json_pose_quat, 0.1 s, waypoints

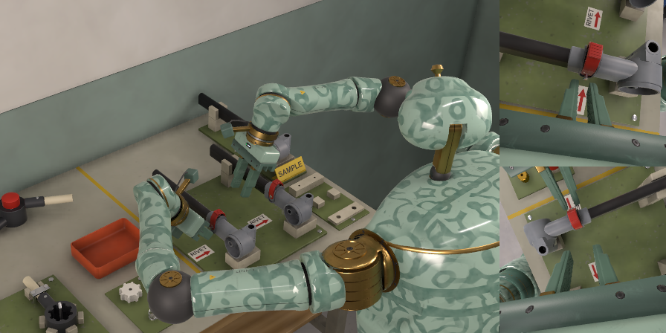R 537 118 139, 5 34 -94, 99 -15 0, 30. L 541 221 61, 0 -63 -78, -100 -1 1, 14. Base. Camera -529 1110 1249, 59 -56 -59, -66 -75 5
{"right": {"position": [0.537, 0.118, 0.139], "rotation": [0.113, -0.747, -0.642, -0.130], "gripper": 0.030}, "left": {"position": [0.541, 0.221, 0.061], "rotation": [0.238, 0.671, -0.661, 0.236], "gripper": 0.014}, "base": [0.000, 0.000, 0.000]}

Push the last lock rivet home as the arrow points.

{"right": {"position": [0.536, 0.090, 0.144], "rotation": [0.109, -0.767, -0.618, -0.130]}, "left": {"position": [0.540, 0.223, 0.061], "rotation": [0.216, 0.679, -0.668, 0.213]}, "base": [0.000, 0.000, -0.001]}
